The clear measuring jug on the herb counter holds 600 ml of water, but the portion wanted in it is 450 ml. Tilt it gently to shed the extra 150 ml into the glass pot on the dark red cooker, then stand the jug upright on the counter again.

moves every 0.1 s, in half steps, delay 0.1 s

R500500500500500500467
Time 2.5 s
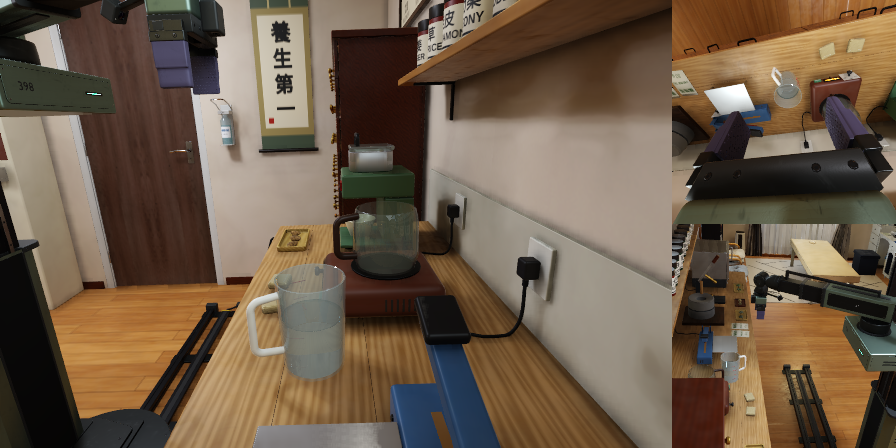C516 R453490381500600500501500600094e432441393

R502500499500504500500
R506500498501512498500
R513500496503524495500
R519500495502540493500
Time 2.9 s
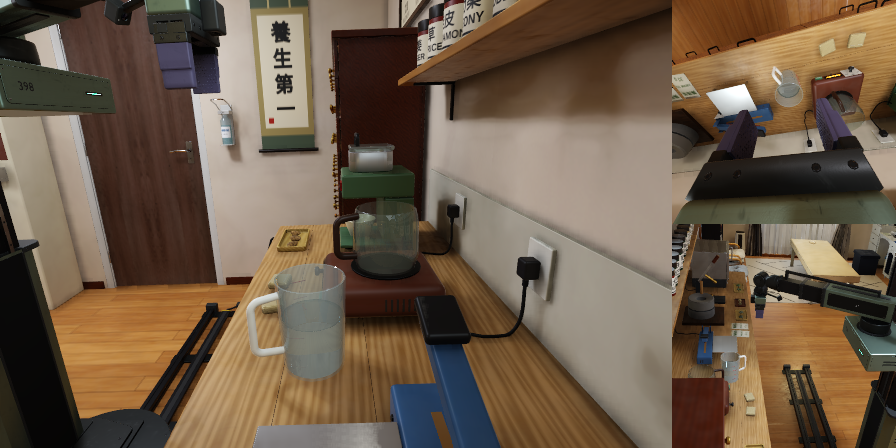C516 R455490380502600501510499599061e432441392

R527500492504552493500
R531498491506562492500
R534498488508566492500
R534498488509566489500
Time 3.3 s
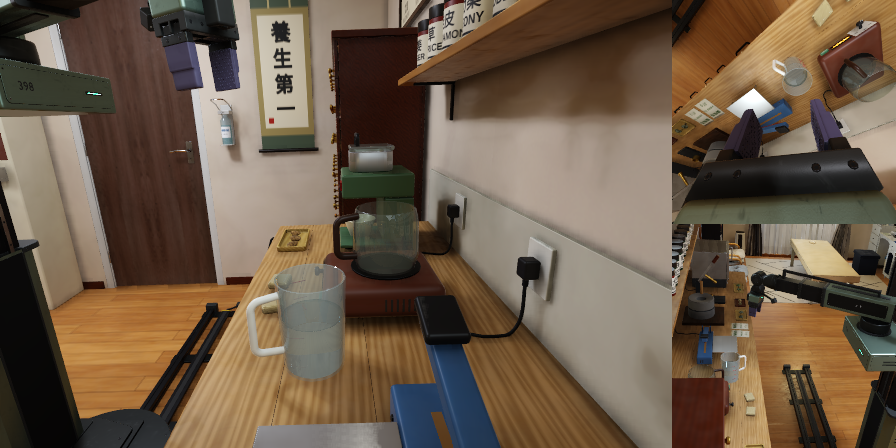C516 R461490378508600503553493585061e436441390

R533498491511566488500
R533498491512566490500
R534498488514566492500
R532496489517566493500
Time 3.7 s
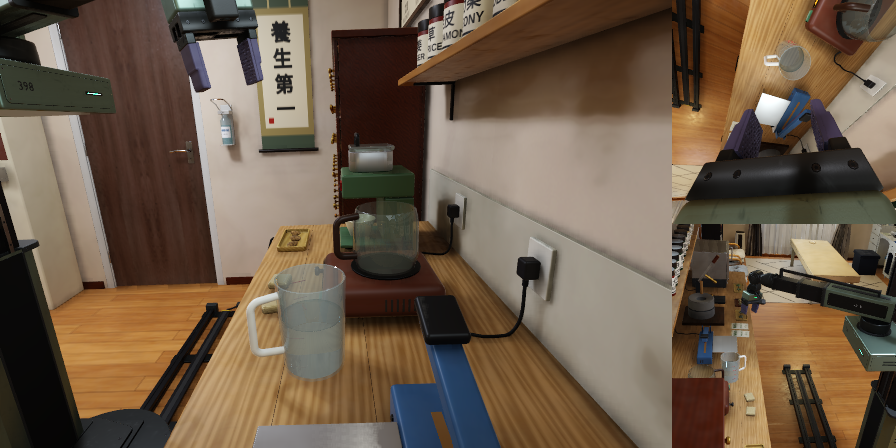C516 R469489376518598505587482546061e439441386

R532496489517566493500
R532494489517566493500
R534494488519566493500
R532494489521566492500
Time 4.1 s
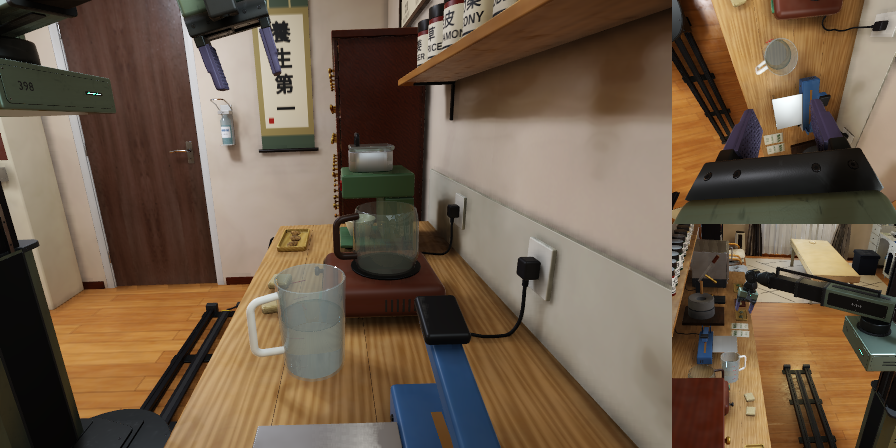C516 R476488373526596508597475495061e442441383

R532496487521566494500
R532494487523564493500
R532494487523564493500
R532492487526564495500
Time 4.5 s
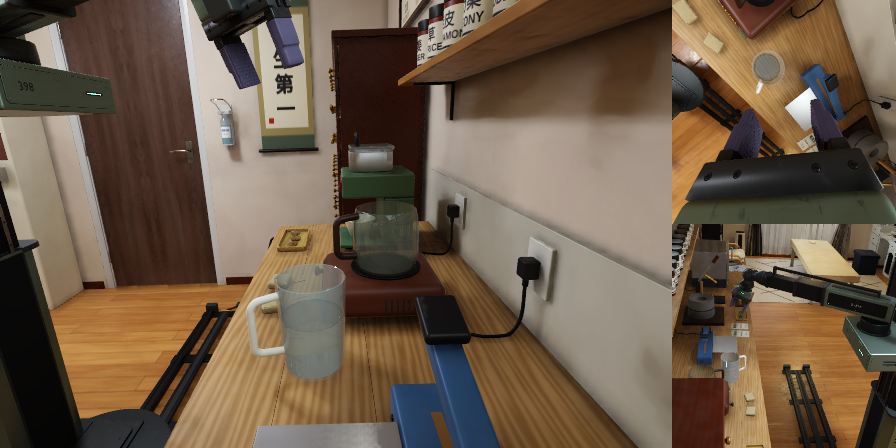C516 R483487371534593509580476445061e445441379

R531492485527564494500
R531492485530564496500
R530492487528558496500
R526492489524552495500
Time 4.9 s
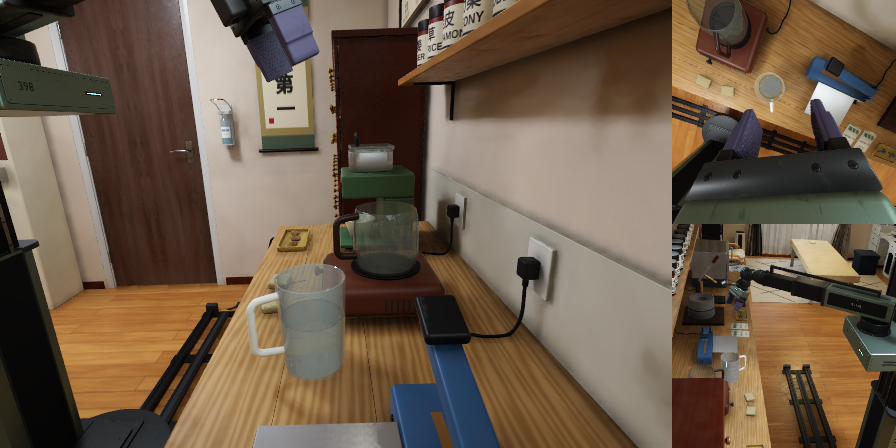C516 R490485367542590511544490411061e449441376

R518494491520540496500
R511496495514524498500
R506498498506512498500
hold
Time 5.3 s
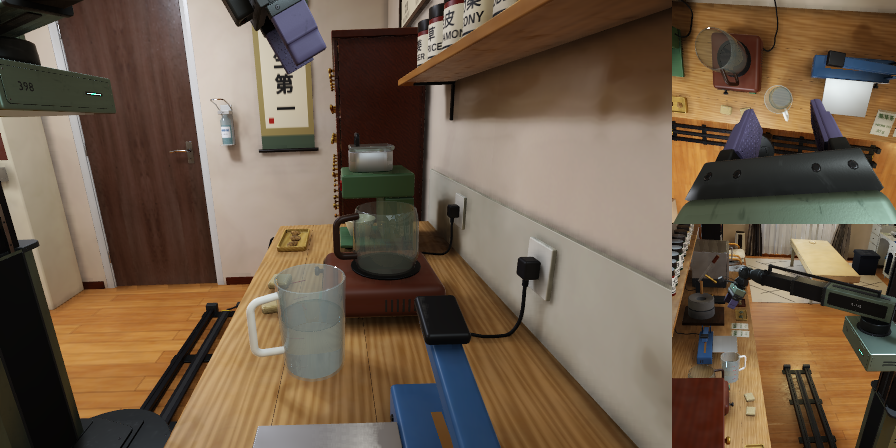C516 R493484366546588511523500403061e450441374

R500500500500500500500
hold
hold
R500502500
R500510500e500510500
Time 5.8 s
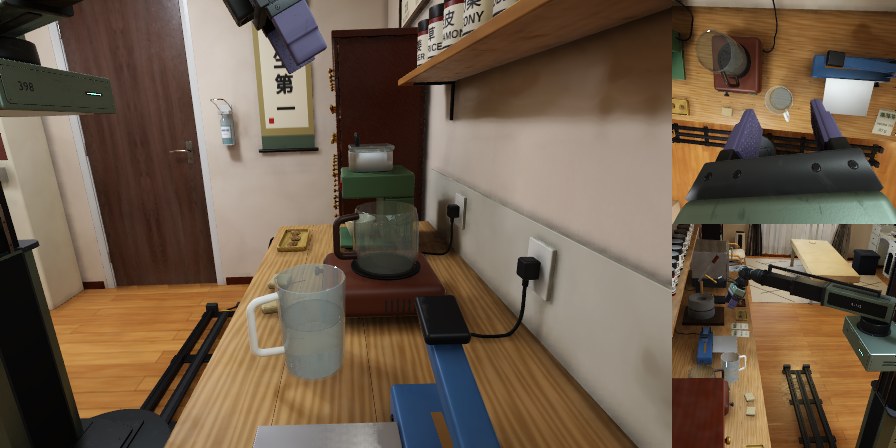C516 R493484366546588511523500403061e450441374

R500520500e500520500
R500528500e500528500
R500538500e502536499
R500546500e502542501
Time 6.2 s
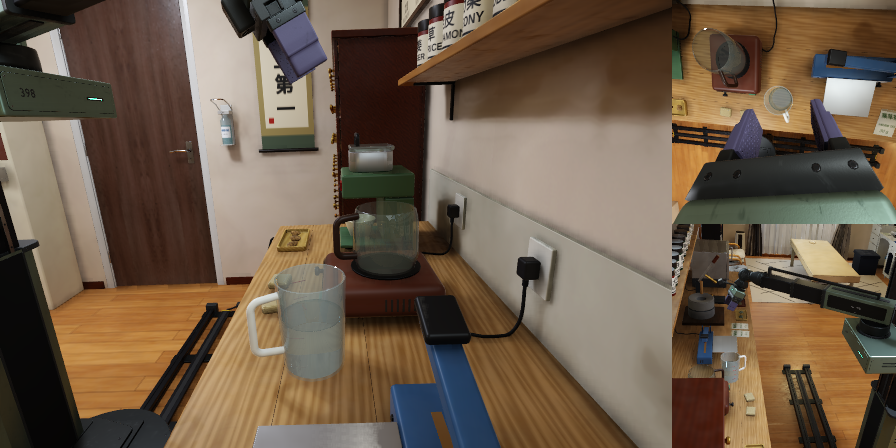C516 R493489366546588511523500403061e450447374

R500554500e504544501
R500558500e506544500
R500554500e504542501
R500554500e502542499
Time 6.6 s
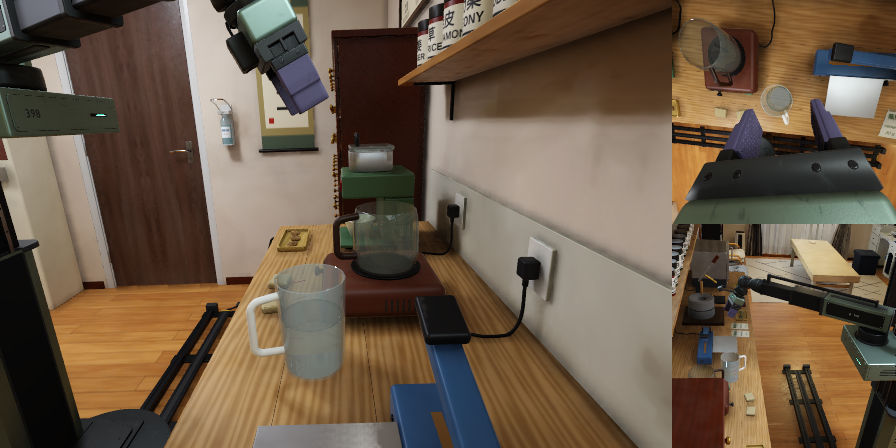C516 R493500366544589511523500403061e450457374

R500552500e500542500
R500554500e502542499
R500554500e502542499
R500554500e502542499
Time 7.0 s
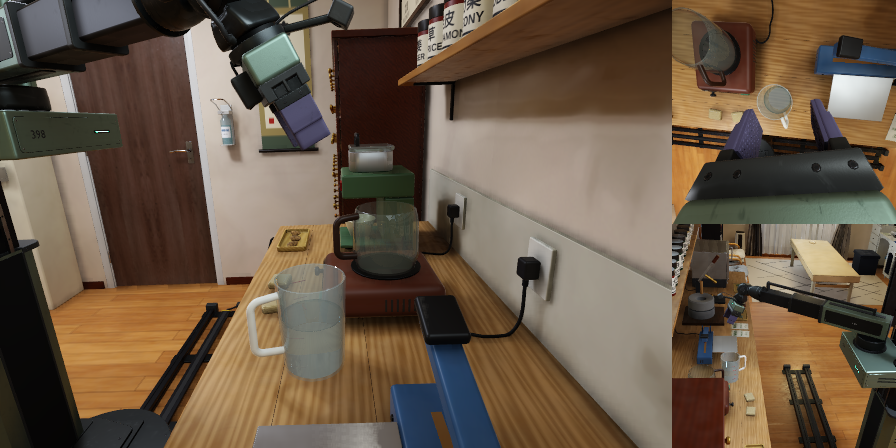C516 R493510366544589511523500403061e450467374

R500554500e502542499
R500554500e500542500
R500552500e500544500
R500554500e502544499
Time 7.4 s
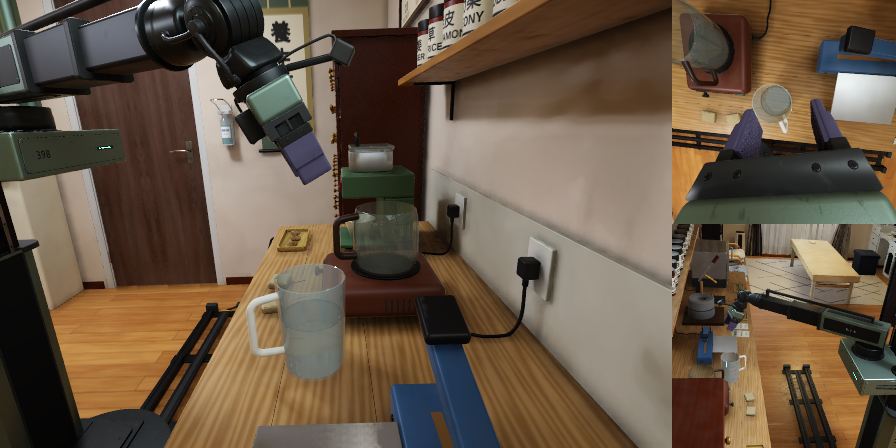C516 R493520366544589511523500403061e450477374

R500552500e502542499
R500554500e502542499
R500552500e500542500
R500554500e502542499
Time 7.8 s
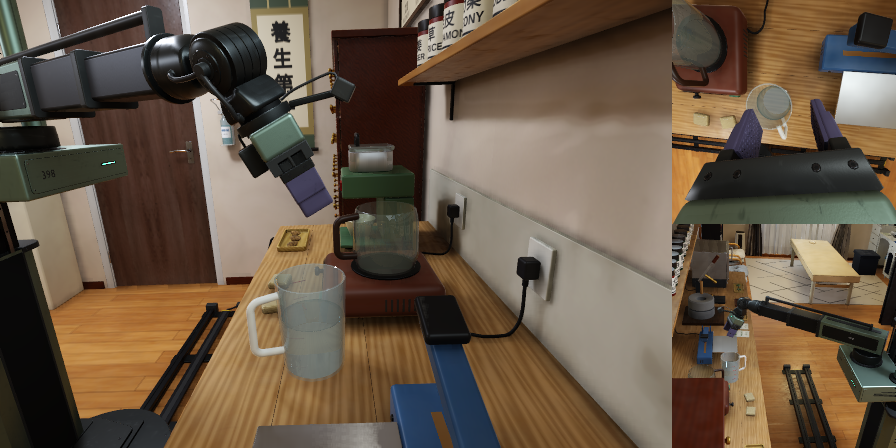C516 R493530366544589511523500403061e450487374

R500554500e502542499
R500552500e500542500
R500548500e498542501
R500542500e496542499
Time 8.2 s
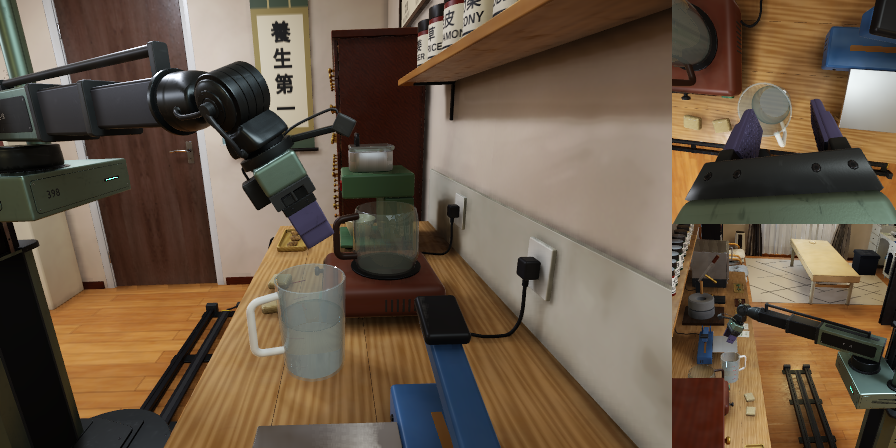C516 R493539366545589511523500403061e450497374

R500532500e496534499
R500518500e500518500
hold
hold
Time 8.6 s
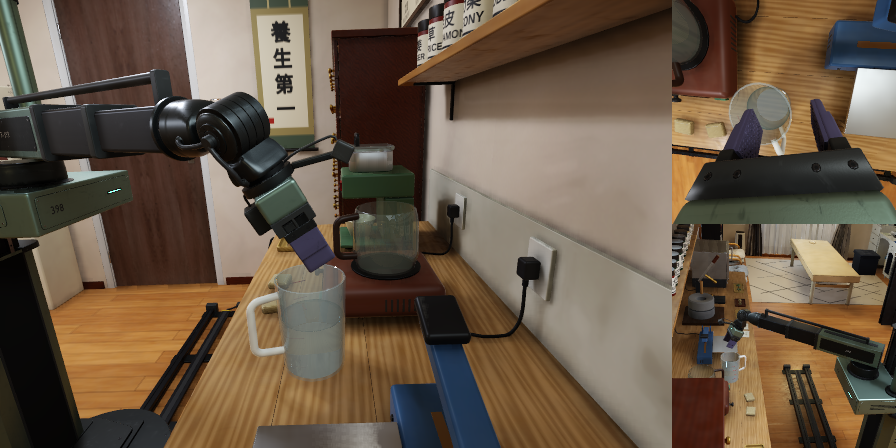C516 R493545366546588511523500403061e450502374

hold
hold
R502500499
R504500499
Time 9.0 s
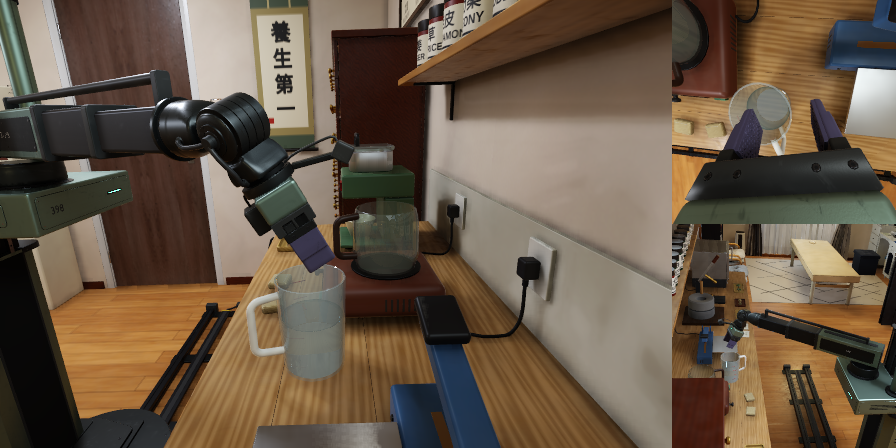C516 R493545366546588511523500403061e450502374

hold
hold
hold
R500504500
R500516500e500516500
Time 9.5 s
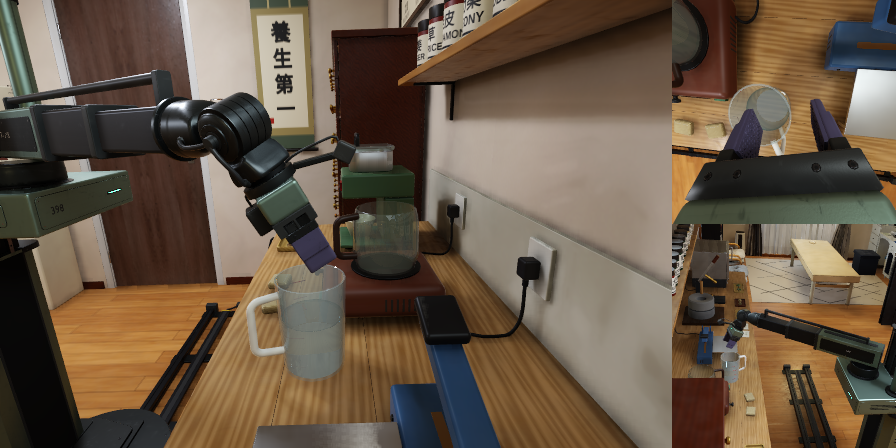C516 R494545366546588511523500403061e450502374

R500532500e500532500
R500546500e502540501
R500556500e504544501
R500556500e504544501
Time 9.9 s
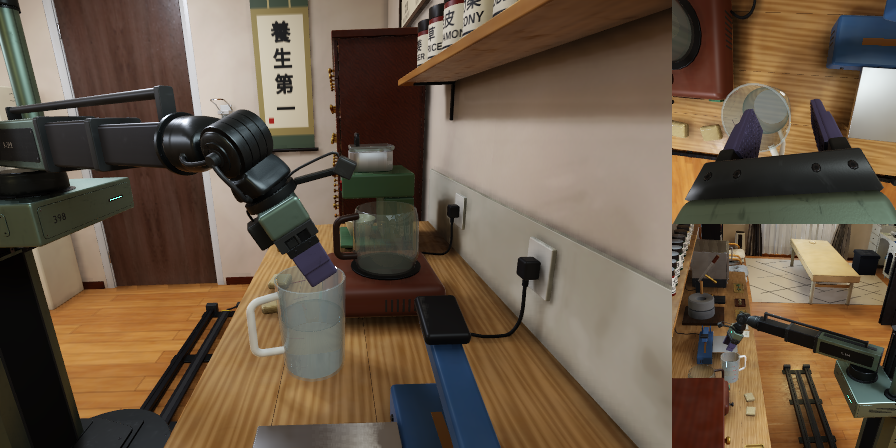C516 R494553366545588511523500403061e451511374

R500556500e502542501
R500554500e501542502
R500552500e500542500
R500546500e496542501
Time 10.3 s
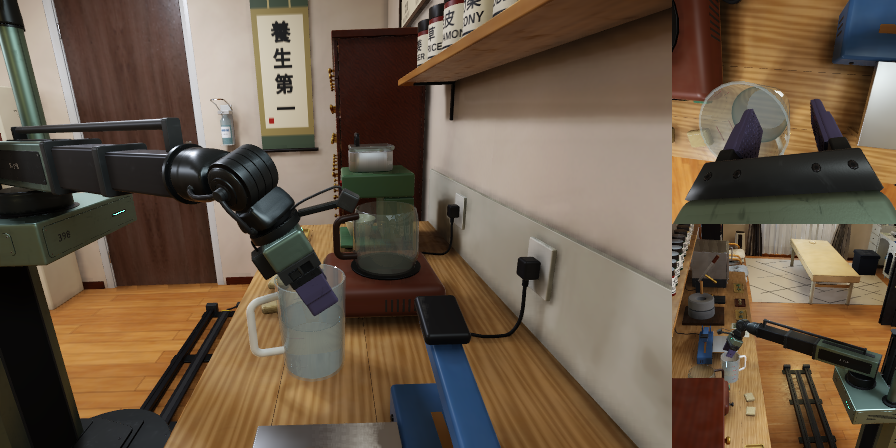C516 R494563366544589511523500403061e451521374

R500532500e494534500
hold
hold
hold
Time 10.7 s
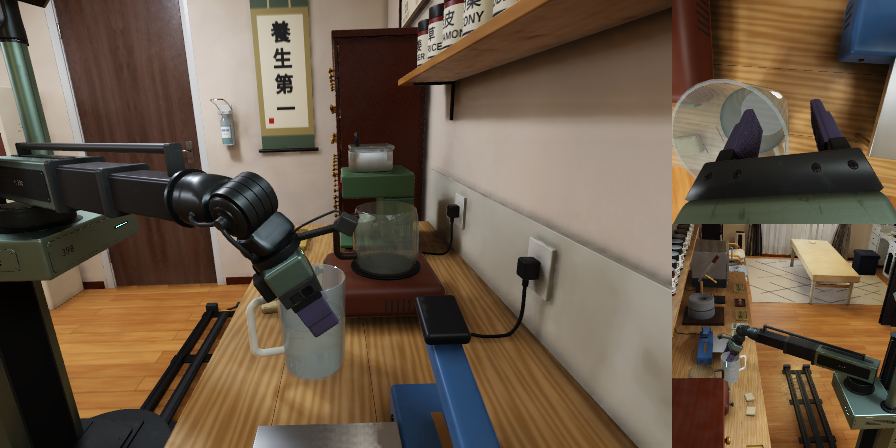C516 R494568366546588511523500403061e450525374

hold
R504500499500500500481
R506500500500500500460
R504500501500500500460
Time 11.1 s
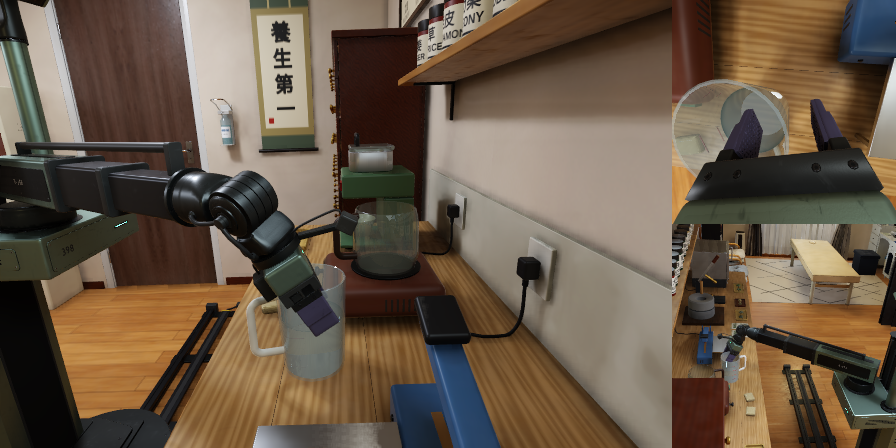C516 R494568366546588511523500403061e451525374

R502500499500500500460
R499500498500500500460
R500500500500500500460
hold
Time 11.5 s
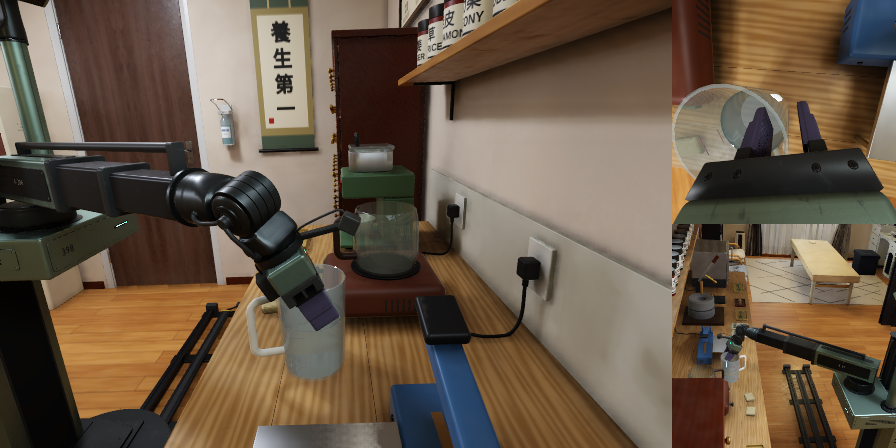C516 R495568366546588511523500403021e451525374

R500500500
hold
hold
hold
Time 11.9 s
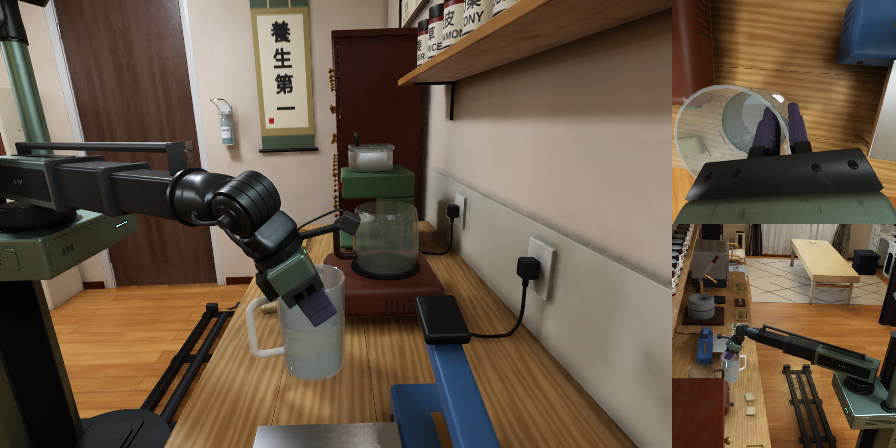C516 R495568366546588511523500403014e451525374

hold
hold
R499496498
R499486498e498486501
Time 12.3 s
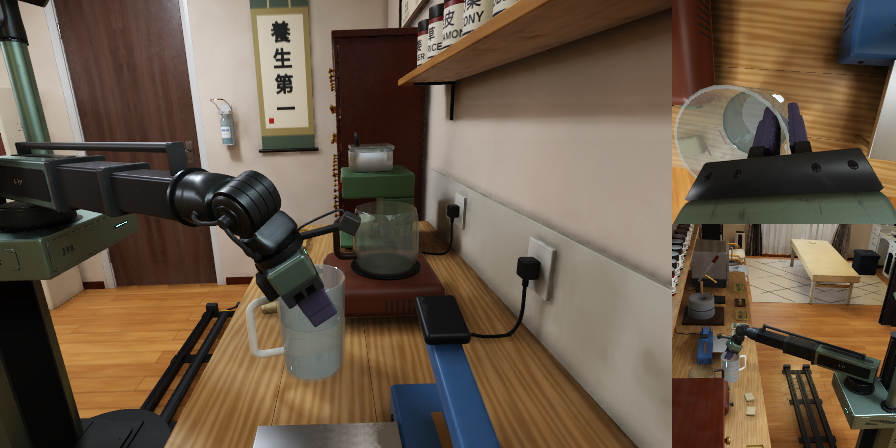C516 R495568366546588511523501403013e451525374

R500472500e499474502
R501460502e499462502
R498448501e495458497
R498442501e493456496
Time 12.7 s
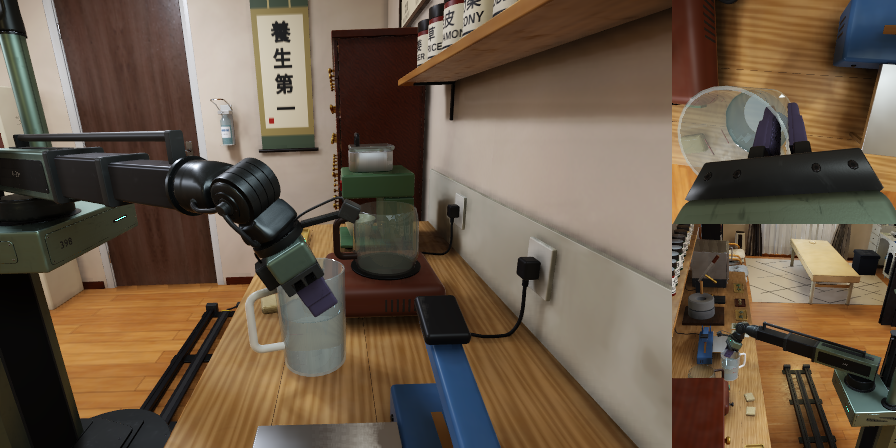C516 R495562366546588510523499403013e451517374

R496440501e493456498
R498442501e495456497
R498442501502500506500e499456496
R498442501e499458498
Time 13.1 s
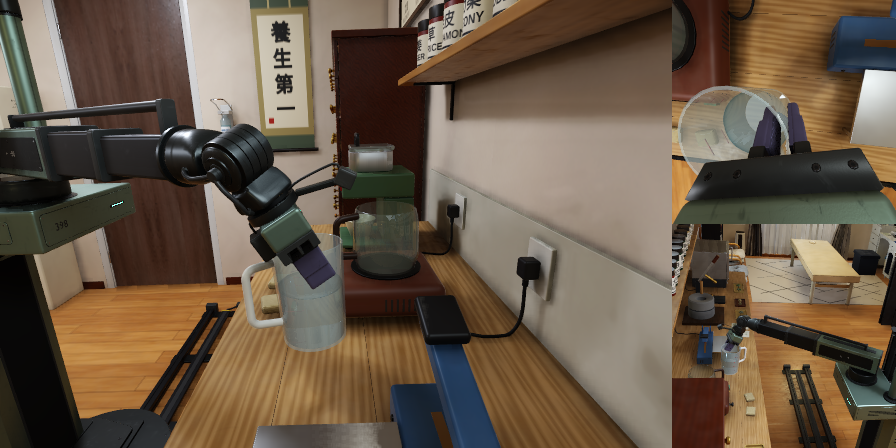C516 R495551366548587511523499403013e450507374

R498444501502500506500e499458498
R498444501e499458498
R500444500e498458501
R498448501e500458500
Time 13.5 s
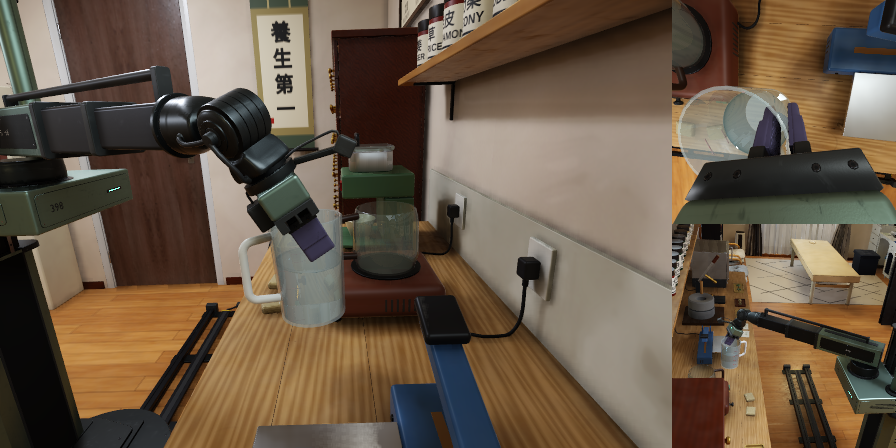C516 R495541366548587511523500403013e450497374

R498458501e504458501
R498474501
hold
hold
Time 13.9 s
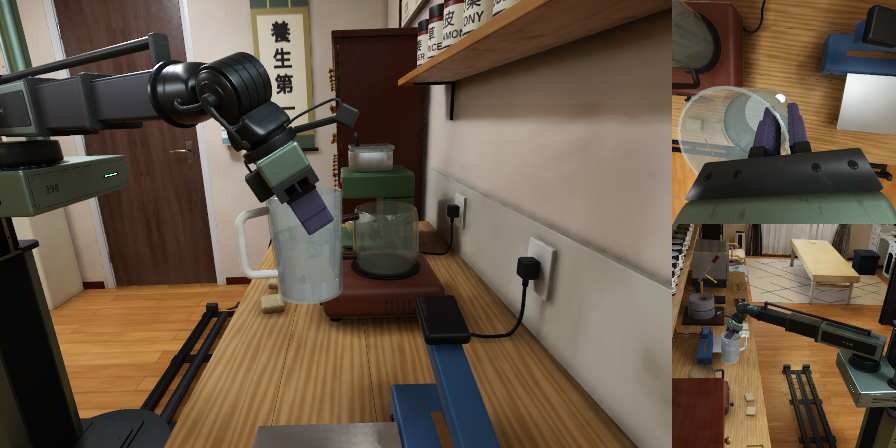C516 R495534366546588511523500403013e451491374

R507500504
R517498508
R530500512502498501500
R544500517502496501500
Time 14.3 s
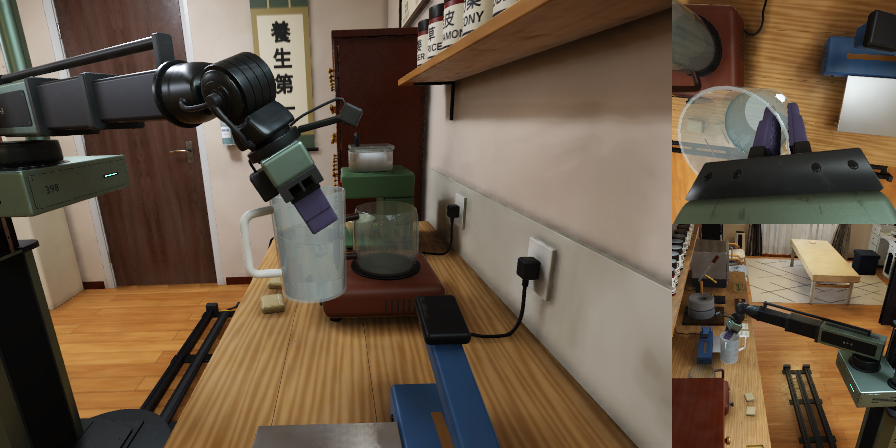C516 R497534367546588511524500403013e455491375

R562498522502496501500
R575498529504496501500
R582500531504494501500
R582500531502494499500
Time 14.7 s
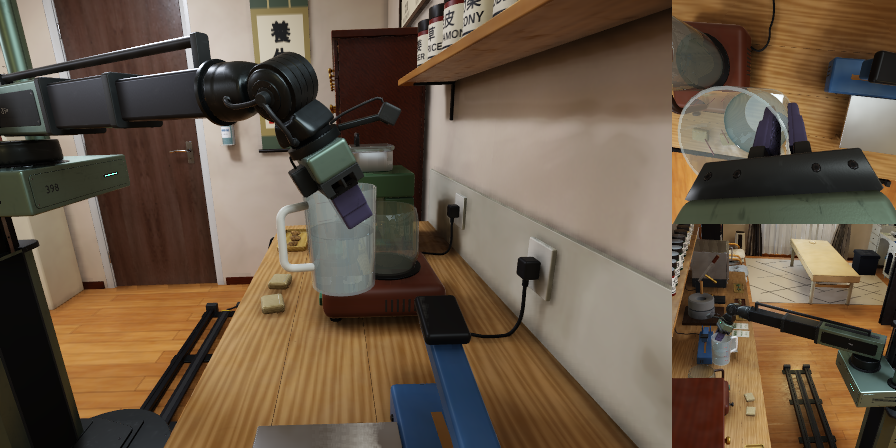C516 R512534372545588514527501404013e471491378

R580498531499494498500
R578496534497494497500
R577496536492494494500
R574494539487494491500
